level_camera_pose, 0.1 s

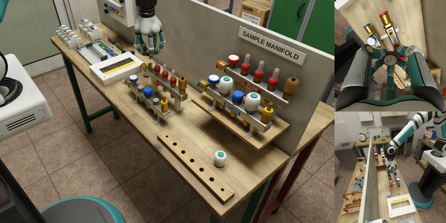R -80 535 949, 0 100 0, 75 0 -66, 32, tips 0 -24 145, 24 -7 146, 14 20 146, -14 20 146, -23 -8 145. Base. Camera 768, -1 68 74, 100 2 0
R480634487500600500575500434032t500500500i500500500m500500500r500500500l500500500 B500500500

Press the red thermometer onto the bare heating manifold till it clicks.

R478639496500600500575500434018t500522487i468509479m482473479r518472479l530512480
